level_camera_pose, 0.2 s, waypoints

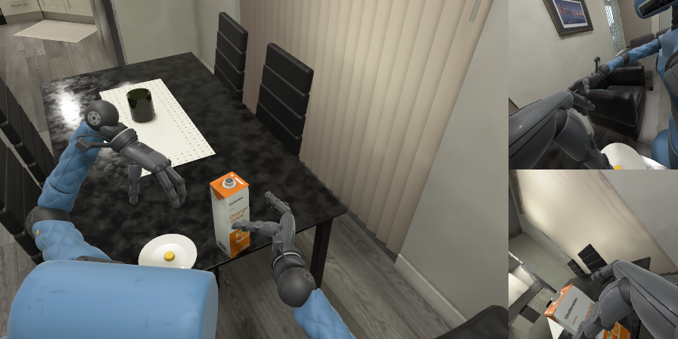R -2 644 623, -75 14 65, 66 3 75, 96, tips 17 -12 122, 29 104 124, 6 106 124, -18 106 121. L -231 618 642, 9 94 -34, -97 16 20, 96, tips 17 11 122, 29 -105 124, 6 -105 125, -13 -41 66. Camera 1578, 0 64 77, 100 1 0
R499661406425514565566503575096t500500500i500500500m500500500r500500500 L442655410509594466403516520096t500500500i500500500m500500500r500500500

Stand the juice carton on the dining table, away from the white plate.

R499661406425514565566502575096i500502499m500501500r500499500 L442648411512591460402516506096i500500501m500500499
